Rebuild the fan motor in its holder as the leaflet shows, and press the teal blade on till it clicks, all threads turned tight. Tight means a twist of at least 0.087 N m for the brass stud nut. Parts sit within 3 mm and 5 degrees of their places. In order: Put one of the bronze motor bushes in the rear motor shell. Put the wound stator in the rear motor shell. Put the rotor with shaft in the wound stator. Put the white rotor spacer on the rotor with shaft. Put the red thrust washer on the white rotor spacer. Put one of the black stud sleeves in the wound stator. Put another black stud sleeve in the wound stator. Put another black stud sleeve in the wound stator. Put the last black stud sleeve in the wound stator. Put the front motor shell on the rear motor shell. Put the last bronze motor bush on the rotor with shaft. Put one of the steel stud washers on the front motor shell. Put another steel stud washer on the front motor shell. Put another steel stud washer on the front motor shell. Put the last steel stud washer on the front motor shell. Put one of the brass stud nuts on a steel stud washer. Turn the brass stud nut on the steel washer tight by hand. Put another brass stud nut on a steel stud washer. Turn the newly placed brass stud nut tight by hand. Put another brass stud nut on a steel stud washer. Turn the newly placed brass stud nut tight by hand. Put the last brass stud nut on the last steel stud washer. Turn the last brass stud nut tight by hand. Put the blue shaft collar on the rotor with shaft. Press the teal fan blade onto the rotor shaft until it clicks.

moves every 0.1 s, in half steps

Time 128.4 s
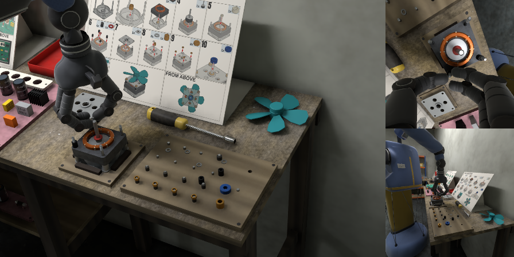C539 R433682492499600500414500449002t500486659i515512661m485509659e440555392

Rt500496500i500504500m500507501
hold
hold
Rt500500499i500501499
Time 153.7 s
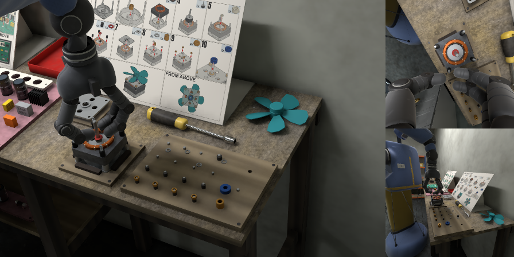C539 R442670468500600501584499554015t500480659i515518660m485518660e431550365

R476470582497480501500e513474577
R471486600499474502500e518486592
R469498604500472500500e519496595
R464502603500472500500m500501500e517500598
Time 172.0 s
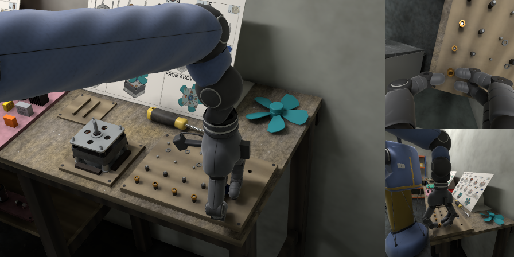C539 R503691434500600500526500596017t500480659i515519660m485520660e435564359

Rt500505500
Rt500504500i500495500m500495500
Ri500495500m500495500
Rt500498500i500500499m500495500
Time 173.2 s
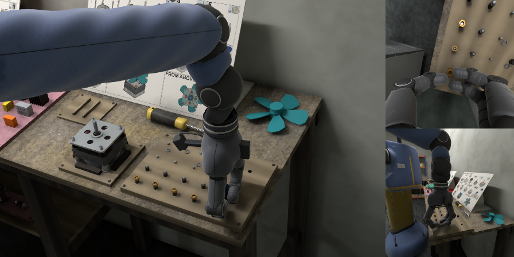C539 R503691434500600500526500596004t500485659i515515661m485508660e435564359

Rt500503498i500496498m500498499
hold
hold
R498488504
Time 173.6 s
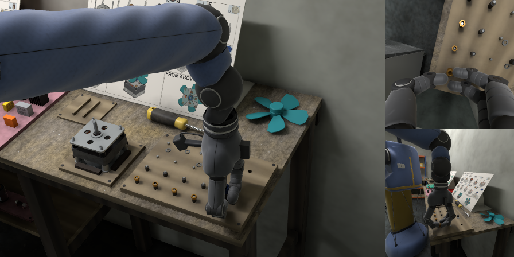C539 R503691434500600500526500596003t500485659i515515661m485506659e435564359

R496478503
R492466507
R483458514
R462452527
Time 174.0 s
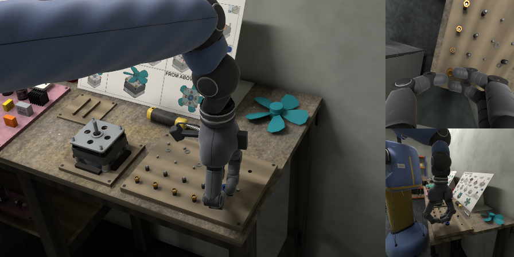C539 R502686435500600500526500596003t500485659i515515661m485506659e434561358

R441452541e491476500
R426456553e492476502
R417460560e493476508
R414464562e496480511
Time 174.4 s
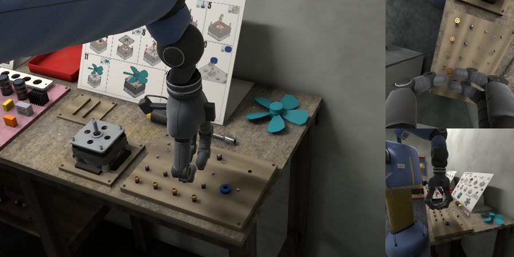C539 R487676445501600500526500596003t500485659i515515661m485506659e431555359

R413464564501502503500e497480514
R413464564
R413464564
R415464563
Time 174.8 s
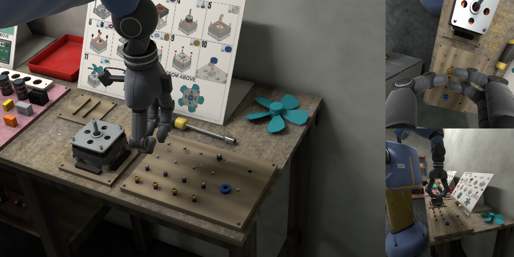C539 R471669457500600500527500596003t500485659i515515661m485506659e430549362

R416464562e501478528
R421468557e500478530
R428472552e503484529
R441480545e504492525
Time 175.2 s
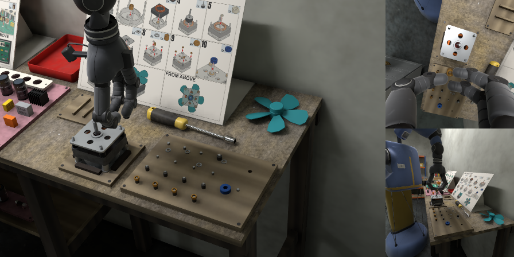C539 R452662470500600500527500596003t500485659i515515661m485506659e430544369

R453490536e505496521
R463502526
R474508518500500500500
R484512512
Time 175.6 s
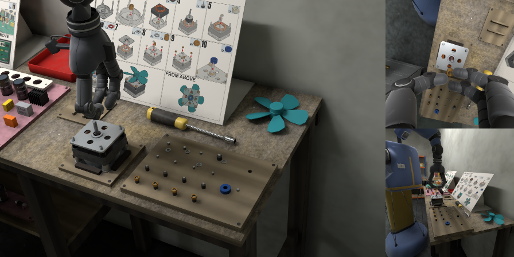C539 R444662476500600500527500596003t500485659i515515661m485506659e431544373

R492512507
R495510504
R496506503
R497502501
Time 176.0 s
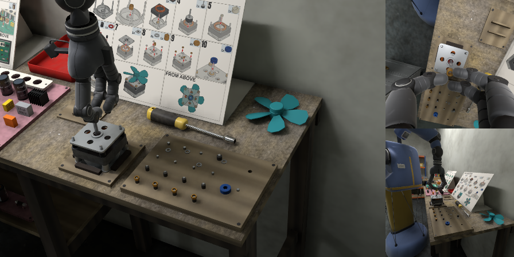C539 R443665476500600500527500596003t500485659i515515661m485506659e432545374

R499500502
R499500502
hold
Rt500502499i500495497
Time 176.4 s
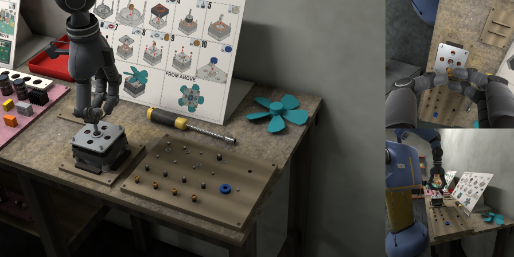C539 R443665476500600500527500596003t500485659i515515661m485506659e432546374

hold
hold
R494498503
R491498504
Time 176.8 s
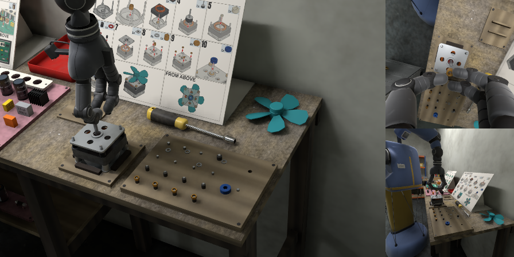C539 R443665476500600500527500596003t500485659i515514660m485506659e432546374

R488498505
R488500505
R490502506
R494506503
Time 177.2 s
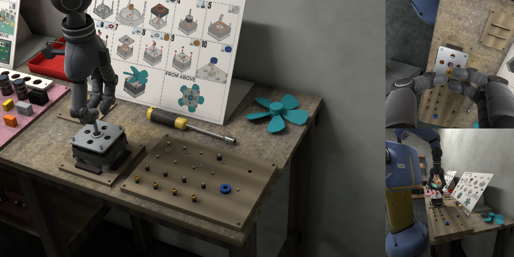C539 R441666477500600500527500596003t500485659i515514660m485506659e433546375

R496508503
R497508501
R497508501
R497508501
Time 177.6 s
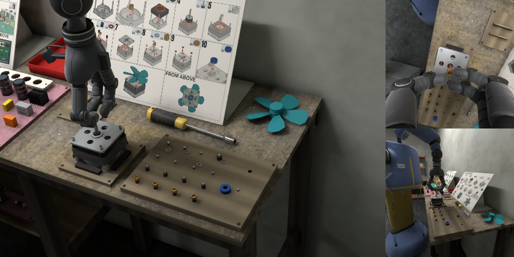C539 R440668477500600500527500596003t500485659i515514660m485506659e433547375

R499510502
R499510502
R497510501
R497508501
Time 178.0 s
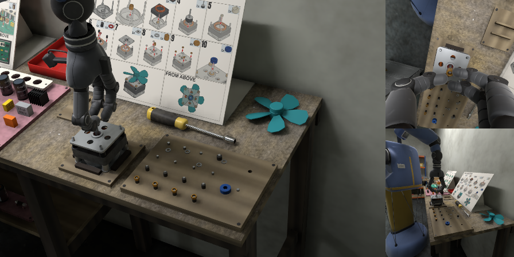C539 R441671477500600500527500596003t500485659i515514660m485506659e434549375

R497508501
R497510501e503506499
R497510501e503506499
R497508501e504508497
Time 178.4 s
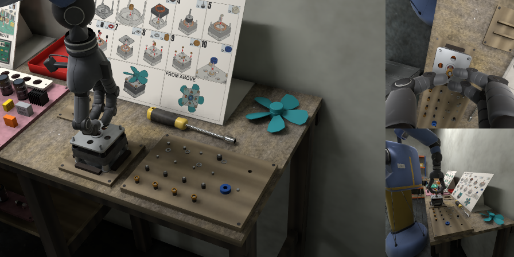C539 R441673477500600500527500596003t500485659i515514660m485506659e435550376

R497508501e505510496
R499510502e504510497
R499510502
R497508501
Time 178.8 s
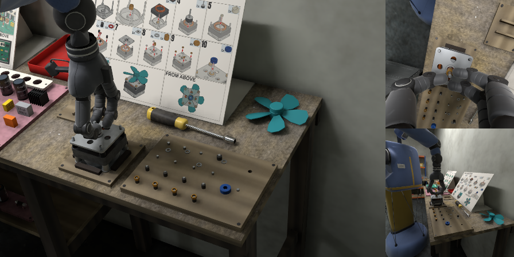C539 R441675477500600500527500596003t500485659i515514660m485506659e435552376

R497508501
R497510501
R497498501
hold
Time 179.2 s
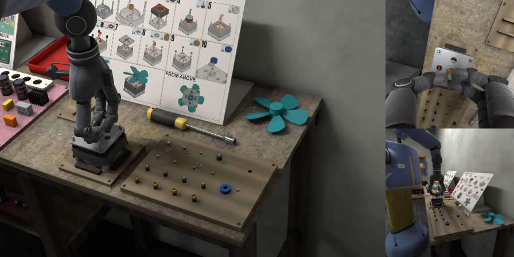C539 R441677477500600500527500596003t500485659i515515660m485506659e436553376

hold
hold
hold
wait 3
R499502502
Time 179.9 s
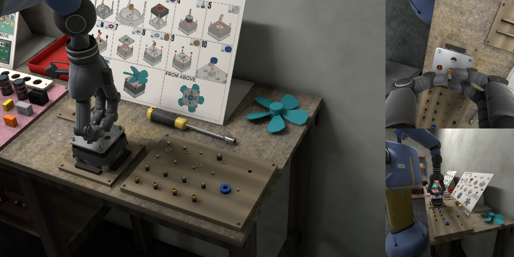C539 R441677477500600500527500596003t500485659i515515660m485506659e436552376

R497504501
R497504501
hold
hold
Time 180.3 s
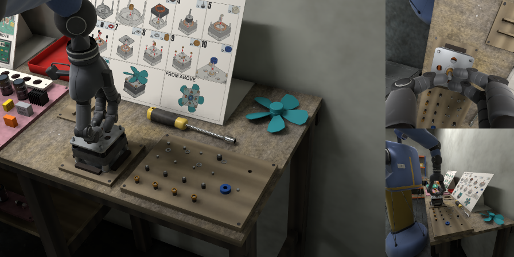C539 R441677477500600500527500596003t500485659i515515660m485506659e436553376

Ri500496498
Rt500501500i500498499
Rt500499500i500500501
R497498501t500498500i500502500m500502500
Rt500496500i500503500m500504500
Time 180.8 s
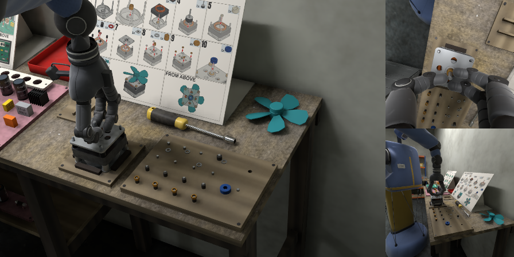C539 R440678477500600500527500596004t500484659i515516660m485507659e436553376

Rt500495500i500504500m500505500
R499498502t500497500i500504500m500504500
Ri500501500m500508501
Ri500499500
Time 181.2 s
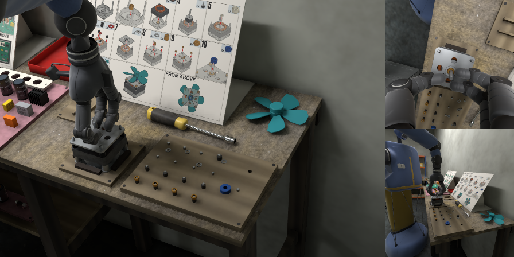C539 R441678477500600500527500596012t500480659i515519660m485511659e436553376

R499494502
R499480502
R499464502m500501500
R499452502m500501500
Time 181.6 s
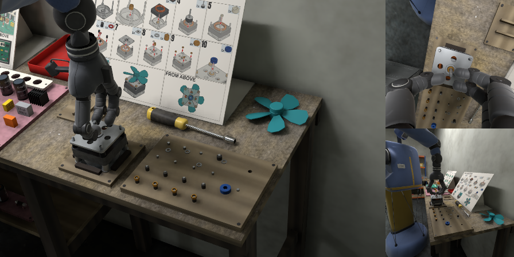C539 R441674477500600500527500596015t500480659i515518660m485517660e435551375

R504454502500498500500t500501500m500500501
R517472502500490500500t500503499i500498499m500498499e492484498
R534494505500480500500t500501500i500499500m500499500e499494506
R554514505500470500500t500502499i500498499m500499499e506508510
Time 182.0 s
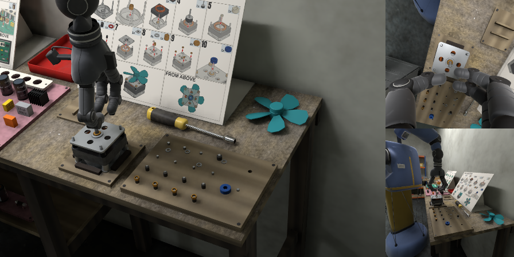C539 R445668477500600500519500598012t500482658i515517660m485517660e433547375

R566530504500462500500t500499500i500501500m500501500e511518513
R573538503500458500500t500501500i500499500m500500501e515522519
R577538505500456500500m500500501e514522524
R573536503501458498500e514522524
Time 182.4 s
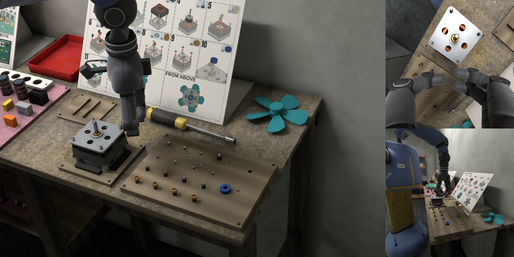C539 R461676478499600500489500599012t500482658i515516660m485517660e436551380

R564530503501462498500e513520523
R554526505499468497500e511516522
R544524503499476497500e510516519
R530522503501482498500e508516511
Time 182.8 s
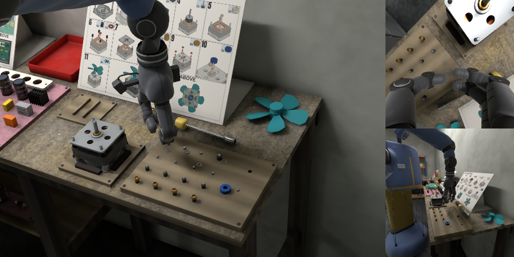C539 R474682479499600500465500594011t500483658i515516660m485517660e438554385

R517520502501488498500
R508518502
R504512502499498497500
R499508502
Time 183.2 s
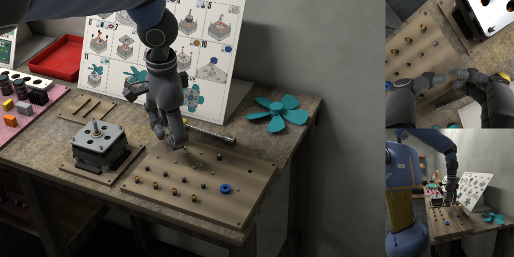C539 R477687479500600500460500592011t500483658i515516660m485517660e439556386

R496504503
R497504501
hold
hold
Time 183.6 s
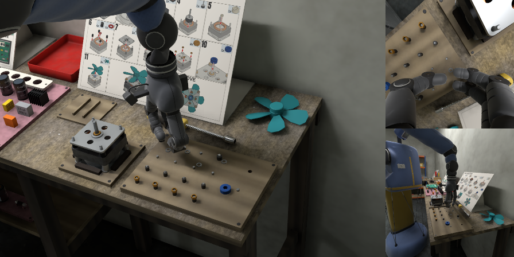C539 R477688479500600500460500592011t500483658i515516660m485517660e439557386

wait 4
R498500504
R498506504
R498508504
R499510502
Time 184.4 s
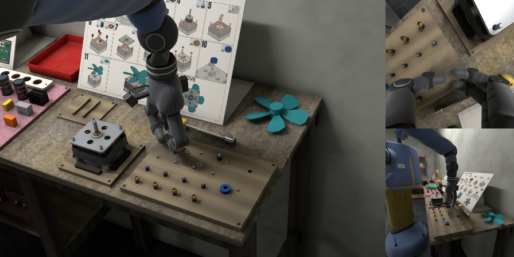C539 R477689479500600500460500592011t500483658i515516660m485517660e440558387

R499508502
R499508502
R497506501
R497506501
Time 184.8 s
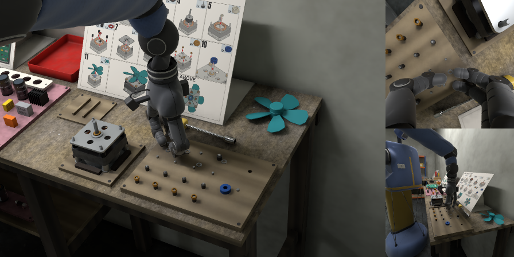C539 R477691479500600500460500592011t500483658i515516660m485517660e440560387

R499506502
R498504504
R496502503
R497502501
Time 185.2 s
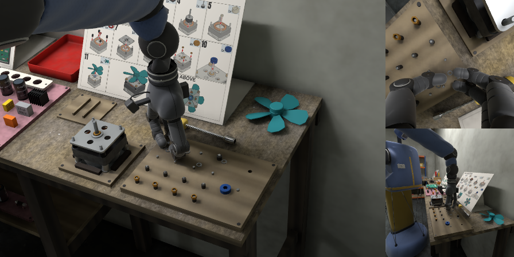C539 R477693479500600500460500592011t500483658i515516660m485517660e441561387

R497502501
R499502502
R499504502
R497498501
Rt500499500
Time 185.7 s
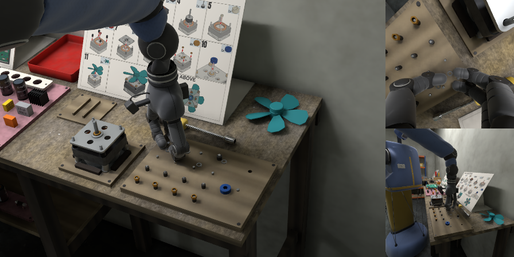C539 R477693479500600500460500592011t500483658i515516660m485516660e441561387

R499498502
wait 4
Rt500504500i500496500m500496500
Rt500505500m500495500
Ri500495500m500495500
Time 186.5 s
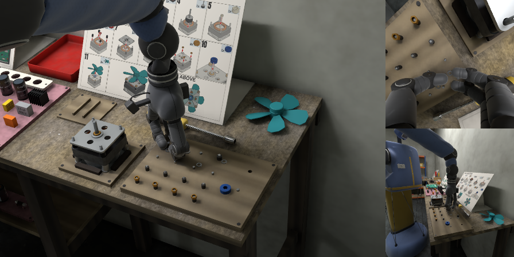C539 R477693479500600500460500592005t500486658i515513660m485513660e441561387

Rt500504500i500495500m500495500
Rt500499500i500500501m500495500
Ri500499500m500501500
Rt500501498i500498498m500500499
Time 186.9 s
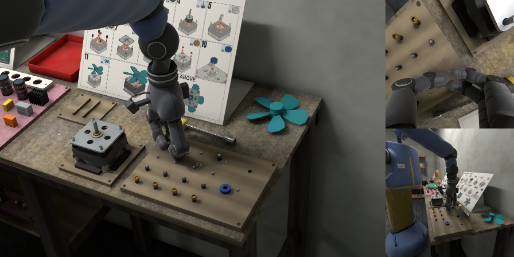C539 R477693479500600500460500592003t500485658i515512660m485510660e441561387

Rt500503498i500497498m500500499
Rt500503499i500497499
R497492501
R499484502m500499500
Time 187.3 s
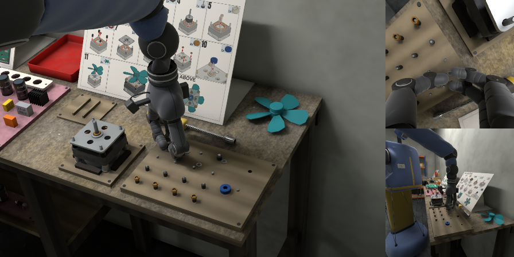C539 R477693479500600500460500592002t500486658i515512661m485509659e441561387

R499478502
R497474501i500496498
R497474501
R499476502
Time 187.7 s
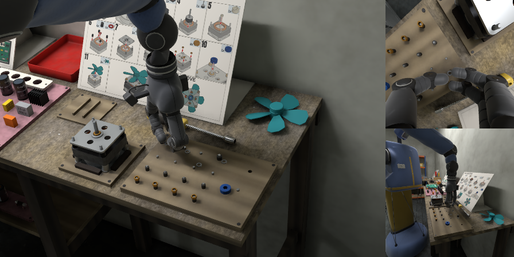C539 R477688479500600500460500592002t500486658i515512661m485509659e440558386

R498482504
R498488504
hold
R497496501
hold
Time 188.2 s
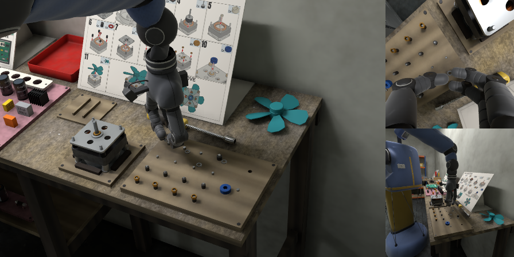C539 R477686479500600500460500592002t500486658i515512661m485508659e439557386

hold
R496486503
R488474505
R468466508e491480495
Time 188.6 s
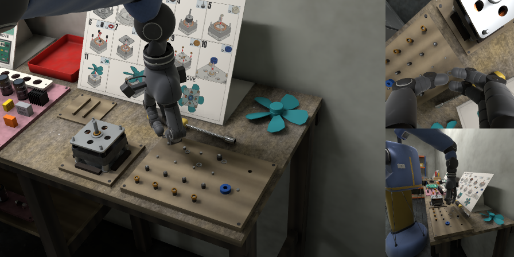C539 R476684479500600500460500592002t500486658i515512661m485508659e439556386

R448462512e489476494
R435462515e490478493
R434466516e492480493
R443472512e493484496
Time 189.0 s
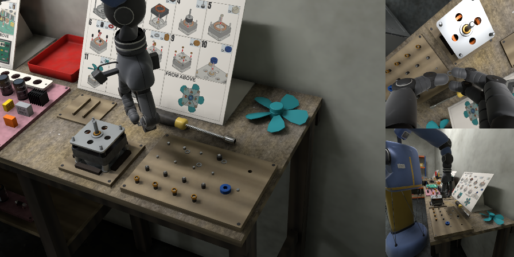C539 R462676482501600500460500592002t500486658i515512661m485508659e436550384

R453476511e495490497
R463484509e497496496
R471492507e499498497
R481498506
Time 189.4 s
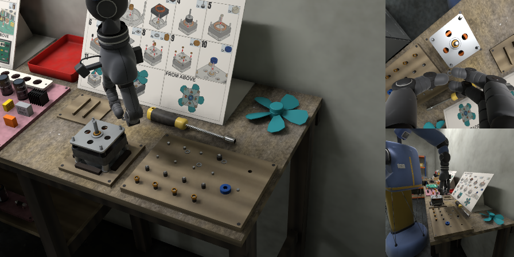C539 R455673483500600500460500592002t500486658i515512661m485508659e435547384

R486502504
R491504504
R496504503
R499504502
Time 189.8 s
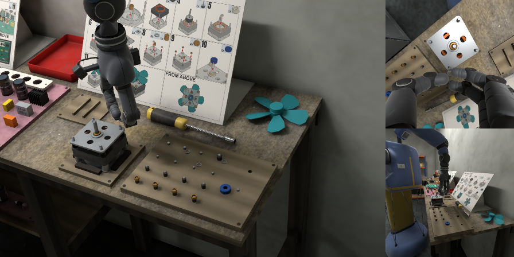C539 R454675484500600500460500592002t500486658i515512661m485508659e435548385

hold
hold
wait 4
R494500499
R489500496
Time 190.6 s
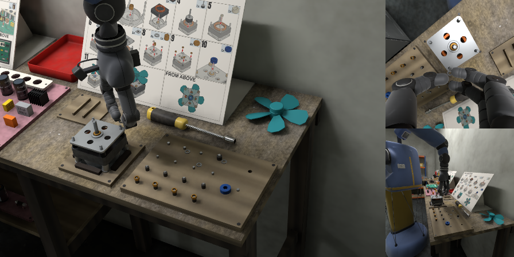C539 R453675483500600500460500592002t500486658i515512661m485508659e436548384

R490502497
R494502499
R497504501
hold
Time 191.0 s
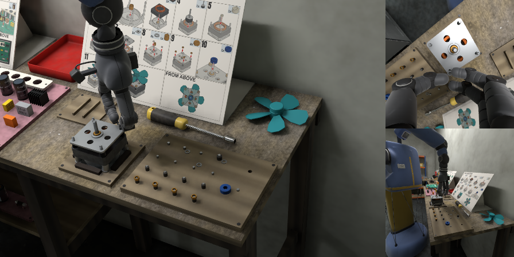C539 R452676483500600500460500592002t500486658i515512661m485508659e436549384

hold
R497498501
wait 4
R496500503
hold
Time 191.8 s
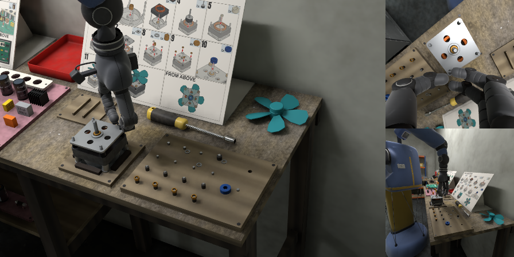C539 R452677483500600500460500592002t500486658i515512661m485508659e436549384

R497502501
R497502501
R497502501
R499500502
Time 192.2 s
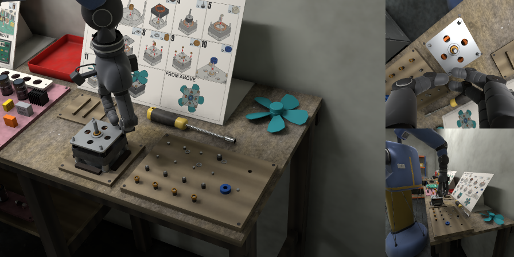C539 R452677483500600500460500592002t500486658i515512661m485508659e436550384

Rt500502500i500495497
hold
hold
Rt500501499i500498499
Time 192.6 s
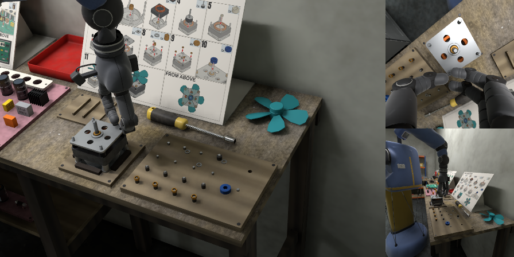C539 R452677483500600500460500592002t500486659i515512660m485508659e436550384

Rt500500499i500500501
Rt500499499i500502500m500502500
Rt500497499i500504500m500503500
Rt500495500i500505500m500507500
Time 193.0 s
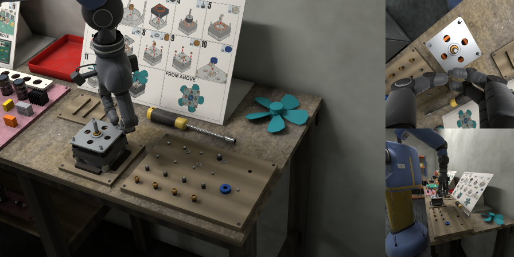C539 R452677483500600500460500592006t500484658i515514660m485510659e436550384

Rt500497500
Ri500502500m500505501
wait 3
Rt500497500i500503499m500504500
hold
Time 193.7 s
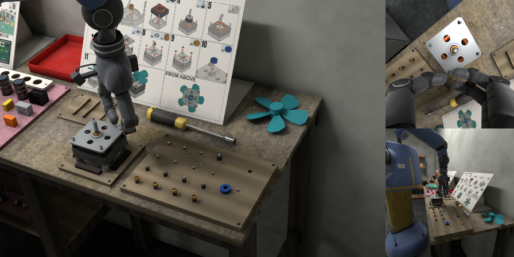C539 R452677483500600500460500592013t500481658i515517660m485517660e436550384

Ri500502500m500503500
hold
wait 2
R496490503
R496484503500498500500
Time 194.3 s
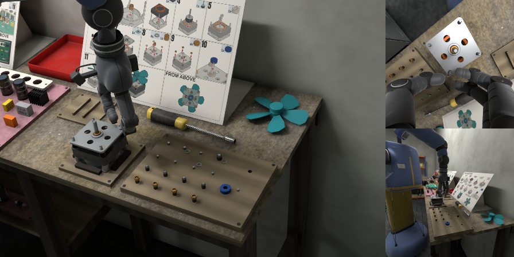C539 R452677483500600500460500592018t500479658i515520660m485520660e436550384

R499482502500490500500
R498484504500480500500t500501500
R495490504500462500500t500503499i500498499m500498499e494484503
R494494503500446500500t500502500i500498500m500498500e493482508
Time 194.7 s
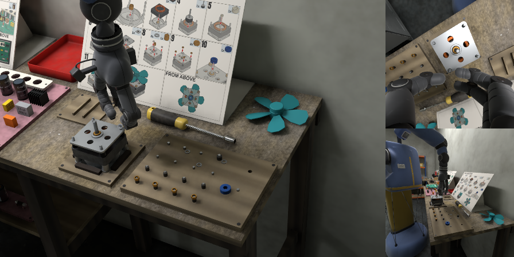C539 R452674483500600500446500584017t500480658i515519660m485519660e435547384

R494496503500436500500t500502500i500499500m500499500
R495498504500436500500t500502500i500499500m500499500
R495498504500444500500i500499499e495486509
R495496504500454500500t500499500i500499500
